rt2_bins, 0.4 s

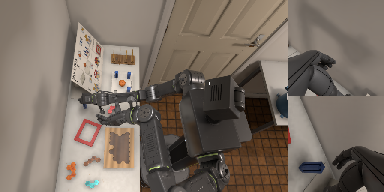R 591 -322 126, -1 -46 -89, 100 -1 0, 47, tips 12 9 105, 20 69 105, 5 69 105, -8 34 56, -18 33 50. L 478 -91 568, 36 -78 -52, -76 -56 31, 81, tips 13 10 103, 18 -89 104, 3 -90 105, -11 -90 102, -24 -88 86. Base. Camera 487 236 1432, -17 -39 -91, -98 14 13

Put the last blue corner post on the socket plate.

0 134 128 124 127 128 130 107 128 128 128 128 128 128 128 128 128 128 128 128 128 128 128 128 128 128 128 128 128 0 128 128 128 128 128 128 128 128 128 128 128 128 128 128 128 128 128 128
